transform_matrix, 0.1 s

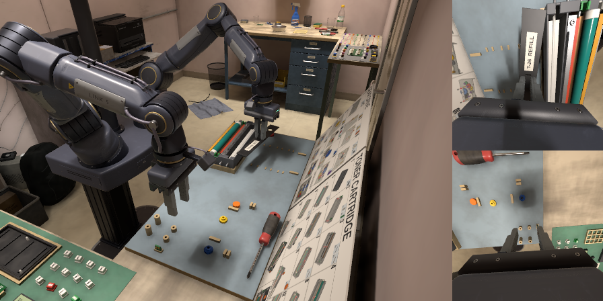R 503 -336 167, 0 0 -100, 0 -100 0, 40. L 538 126 102, 0 -1 -100, -98 18 -1, 11. Base. Camera 818 -738 636, -36 75 -55, 91 42 -2
right matrix: 1.000 0.002 0.001 0.503 0.002 -1.000 -0.003 -0.336 0.001 0.003 -1.000 0.167; gripper: 0.040
left matrix: -0.181 -0.983 0.005 0.538 -0.983 0.181 -0.013 0.126 0.012 -0.007 -1.000 0.102; gripper: 0.011
base: 0.000 0.000 0.000

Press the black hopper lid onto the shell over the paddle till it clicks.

right matrix: 1.000 0.002 0.001 0.502 0.002 -1.000 -0.003 -0.336 0.001 0.003 -1.000 0.167
left matrix: -0.070 -0.998 0.001 0.497 -0.998 0.069 -0.012 0.131 0.011 -0.002 -1.000 0.137; gripper: 0.000
